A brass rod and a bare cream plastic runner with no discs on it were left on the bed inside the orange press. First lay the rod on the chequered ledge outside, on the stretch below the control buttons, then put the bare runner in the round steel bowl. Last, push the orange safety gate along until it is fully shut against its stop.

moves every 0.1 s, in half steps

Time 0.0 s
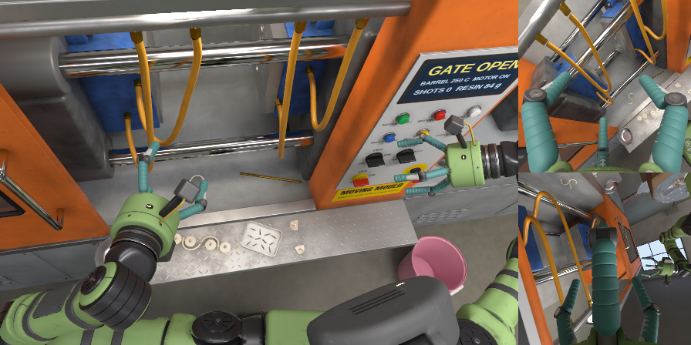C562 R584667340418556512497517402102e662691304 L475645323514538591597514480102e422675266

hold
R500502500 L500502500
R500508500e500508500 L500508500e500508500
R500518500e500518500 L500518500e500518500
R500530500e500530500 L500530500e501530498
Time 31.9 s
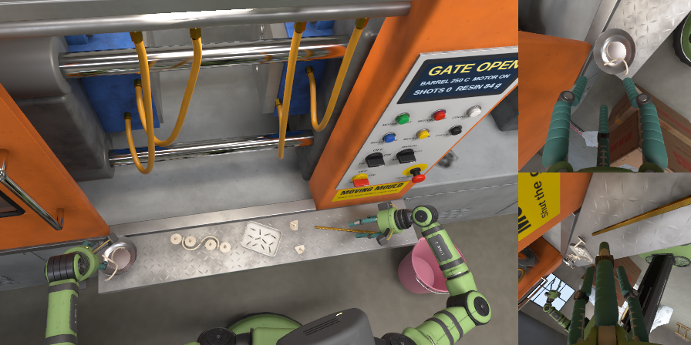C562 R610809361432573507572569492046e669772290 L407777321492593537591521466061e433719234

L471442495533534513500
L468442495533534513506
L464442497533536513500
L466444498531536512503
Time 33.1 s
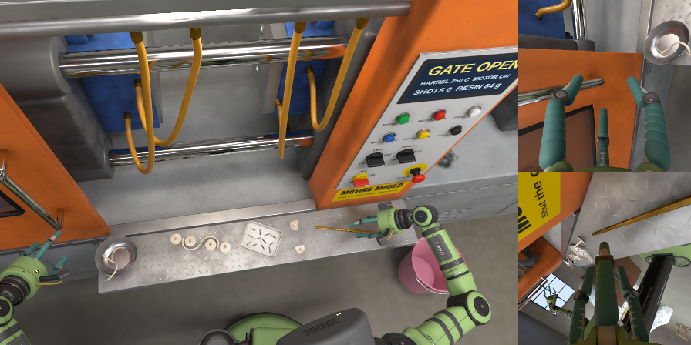C562 R610809361432573507572569492046e669771290 L390751322514558580553564445072e428741229

L476460514532534515500
L480464515528530513500
L489470517521522509500
L494478513513514506500
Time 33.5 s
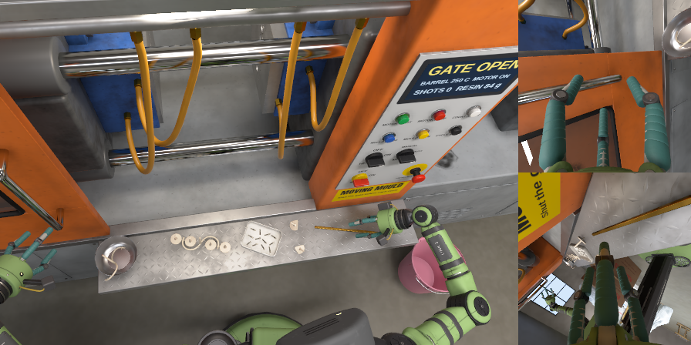C562 R610809361432573507572569492046e669771290 L387744324525545586538576448072e425745237

R500500500
hold
L500498500
hold
hold
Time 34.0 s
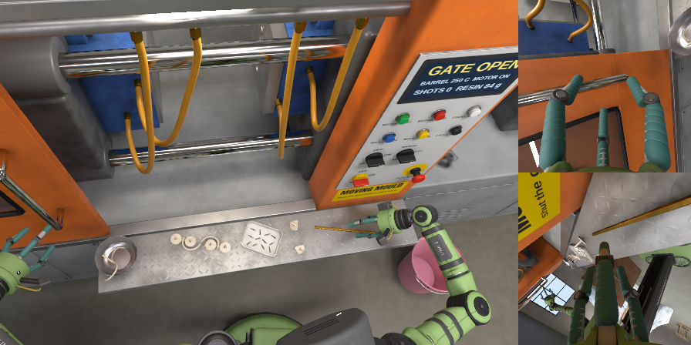C562 R610809361432573507572569492046e669771290 L386743325527543586536578449073e424745239

L501502508
L503506518497500500495
L508512537490498502500
L512518553485496503492
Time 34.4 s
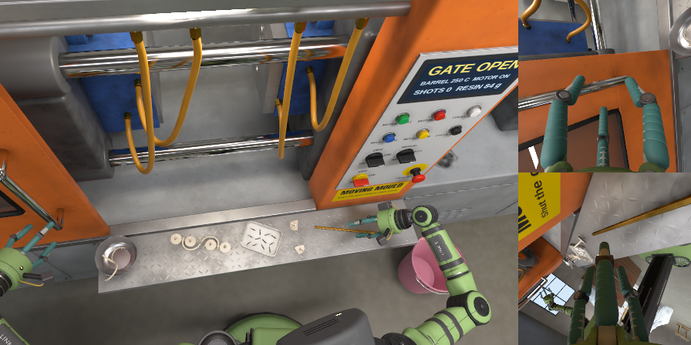C562 R610809361432573507572569492046e669771290 L387744329526546585536577447065e424745240

L514520562482496503500
L514522560482496503500
L511518550486496504500
L507512536
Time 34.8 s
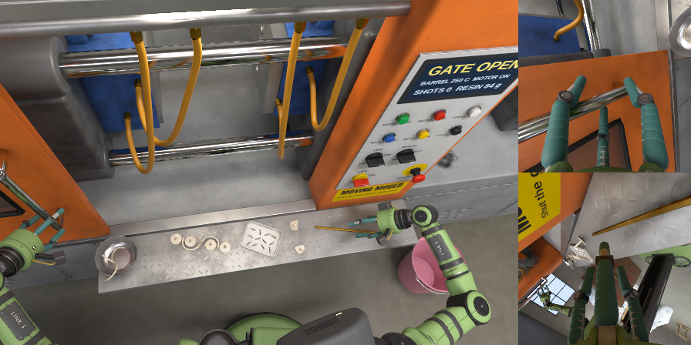C562 R610809361432573507572569492046e669771290 L389747338523554581535573441064e423743246

L504506521496498502500
hold
hold
L500502500500500500460
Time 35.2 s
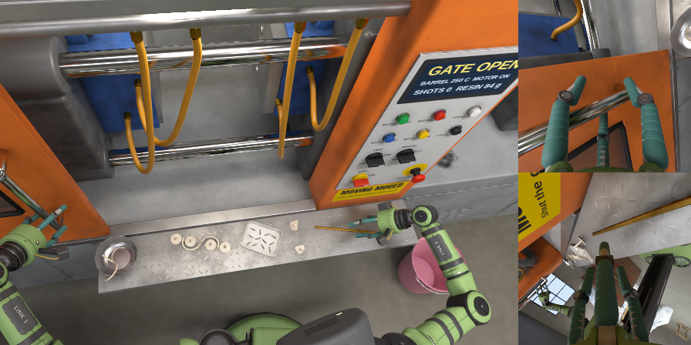C562 R610809361432573507572569492046e669771290 L390748340523555580535572440064e422743248

L500502500500500500460
L500502500500500500460
L498500499500500500460
L501500498500500500490
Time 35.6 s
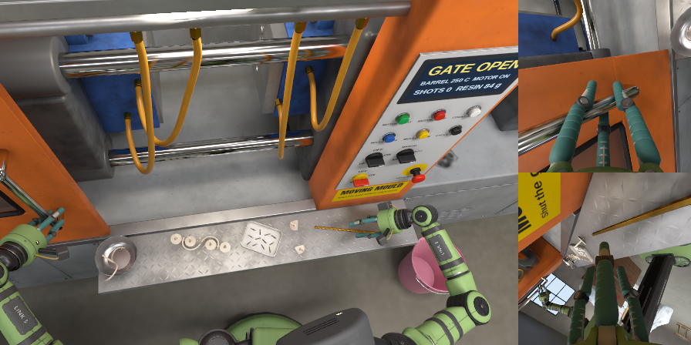C562 R610809361432573507572569492046e669771290 L390748340523555580535572440029e422743248

L501500498500500500490
L501500498500500500490
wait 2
L510498500
L520500503
L543500507
L571500511
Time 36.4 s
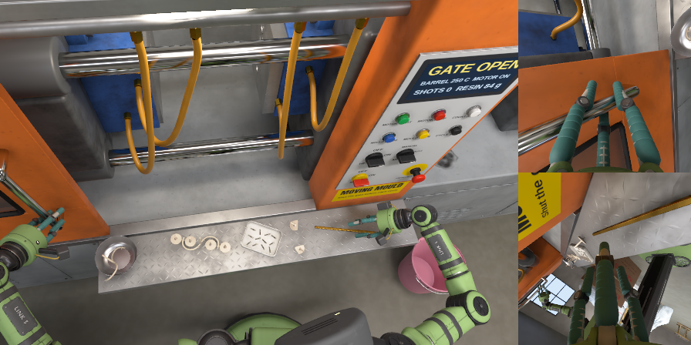C562 R609809361432573507572568492046e669771290 L390748340522555581536572441029e423743247

L610500519500506500500
L651500526
L680500531497512500500e510502462
L690500534497514500500e509500469
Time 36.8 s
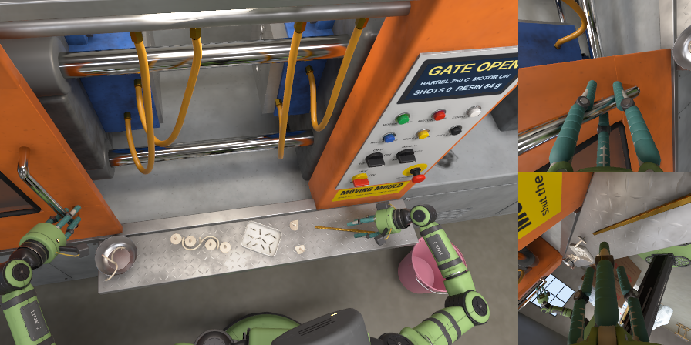C562 R608808361432573507573568492046e669771290 L400748342520554582537573442029e425742239

L690500534497516500500
L686498534497516500500
L681498533497516500500
L684500532499516502500
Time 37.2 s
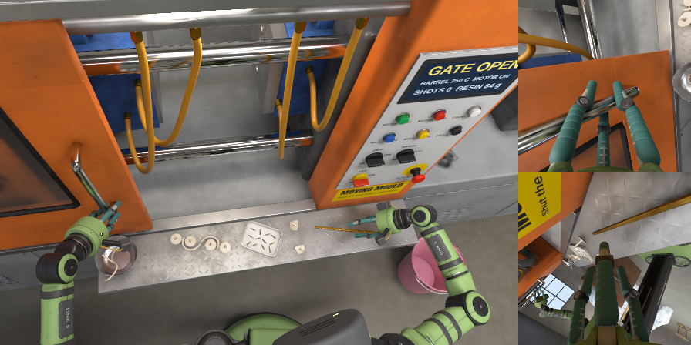C562 R609808361432573507573568492046e669772290 L425748346524554580535572441029e426740236

L687498535499516502500
L690498534499518502500
L690498534499518502500
L687498535499516502500
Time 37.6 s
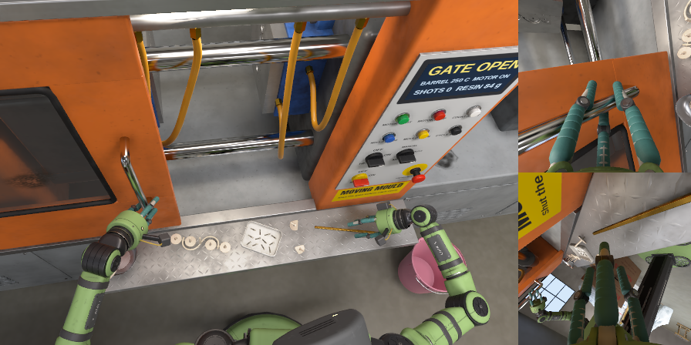C562 R609808360432573507573568492046e669771290 L452748351528555579532572438029e424738241

L686498534500516500500
L686500534500516500500
L684500532502516501500
Re500500500 L684500532502516501500e507576696
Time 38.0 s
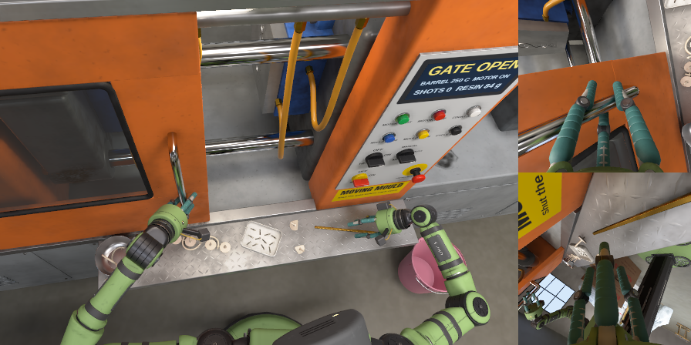C562 R608808360432573507573568492046e669771290 L476748355531556577528572436029e422743259

L683500534502516501500e530572711
L681500533500516500500
L684500532500516500500
L684500532502516501500
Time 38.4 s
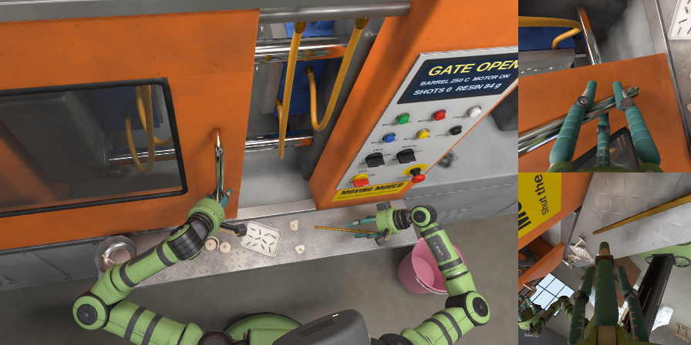C562 R608808360432573507573568492046e669772290 L499748359535556575526572435029e428752290

L686500534503516500500
L684500532503516500500
L683500531502516501500
L680500531500514500500
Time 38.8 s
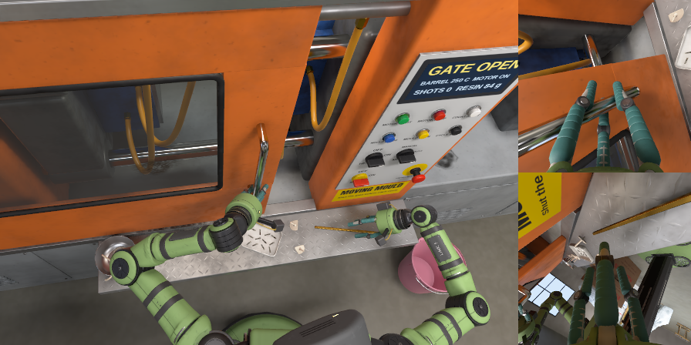C562 R609808360432573507573568492046e669772290 L524748363539555574523572434029e445753315

L680500531500514500500
L676500530502514501500
L662500528
L646500525502512501500
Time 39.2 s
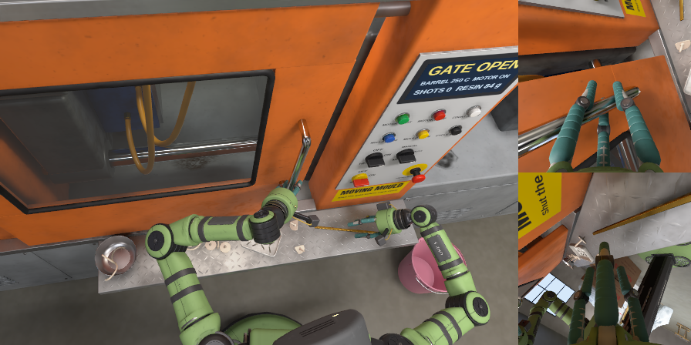C562 R609808360432573507573568492046e669772290 L548748368542555572520572433029e465751328

L620500519
L598500515
L580500513
L569500509
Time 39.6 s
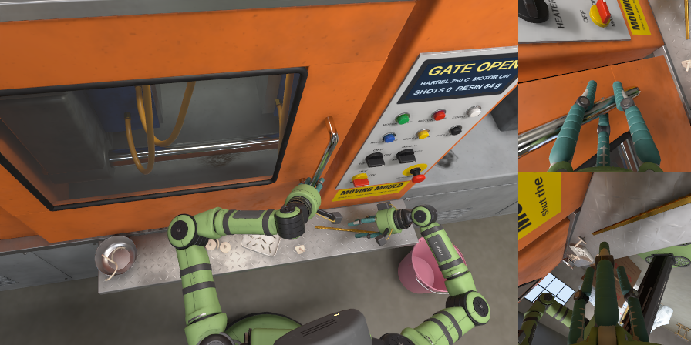C562 R609808361432573507573568492046e669772290 L562748370543556571518572433029e477749333

L565500508
L565500508
L561500508
L555500505
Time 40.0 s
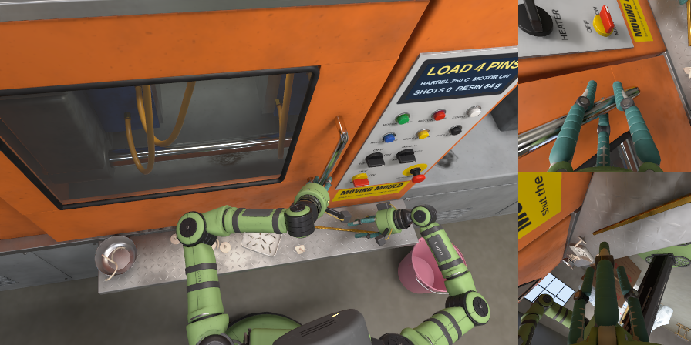C562 R609808361432573507573568492046e669772290 L567748371543556571518572433029e482749334

L543500504
L539500503
hold
hold
L523500500
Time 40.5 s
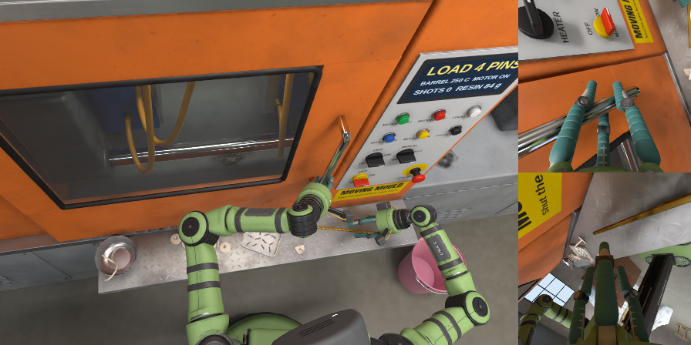C562 R608808360432573507573568492046e669772290 L568748371542556571519572433029e483748334

L510500498503508500532
L508500496
L500502497
hold
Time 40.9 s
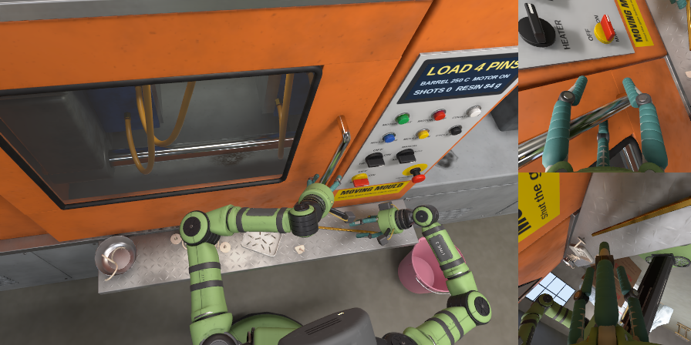C562 R610809361431572507572569492046e669772290 L570748371545555570516572433061e482749334

L491498498
L495494493
L494488485500500500508
L484476469
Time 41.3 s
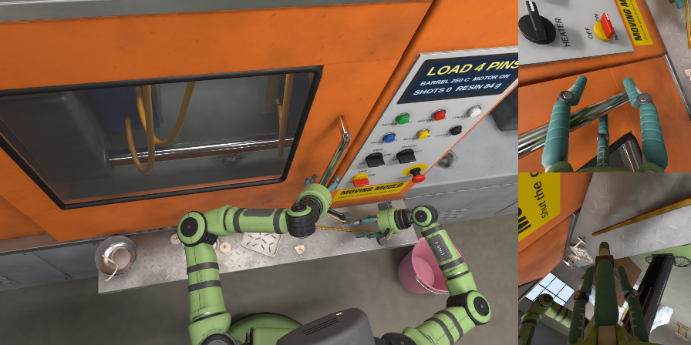C562 R610809361432573507572569492046e669772290 L568747370545555570516572433066e481749334

L471464453500500500509
L465456444
L464456443499500502503
L471464453
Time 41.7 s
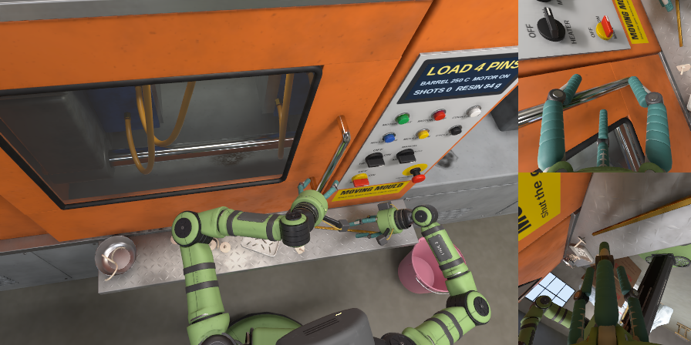C562 R610809361432573507572569492046e669772290 L563741362545555570516572433078e478744333

L478474467
L488486483
hold
hold
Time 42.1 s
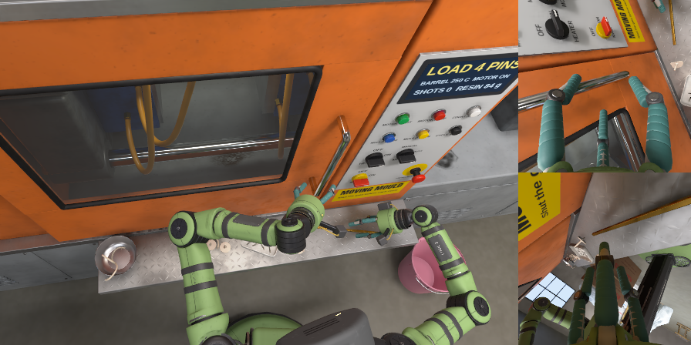C562 R610809361432573507572569492046e669772290 L560737358545555570516572433078e476742332

hold
hold
hold
hold
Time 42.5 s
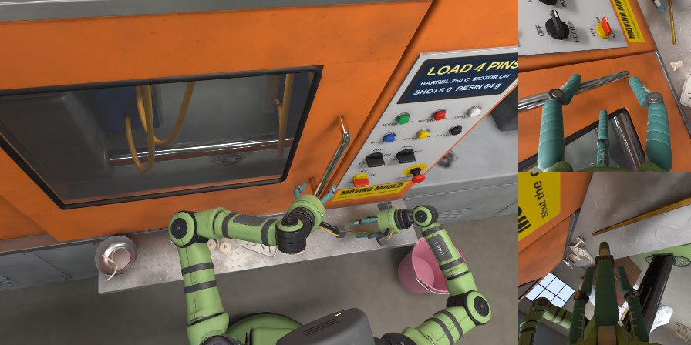C562 R610809361432573507572569492046e669772290 L560737358545555570516572433078e476742332

hold
hold
hold
hold
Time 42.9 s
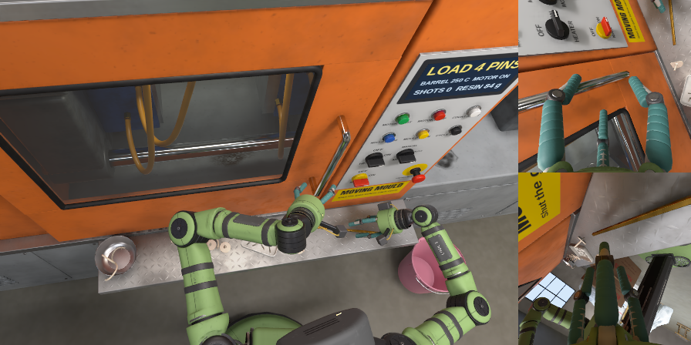C562 R610809361432573507572569492046e669772290 L560737358545555570516572433078e476742332

done
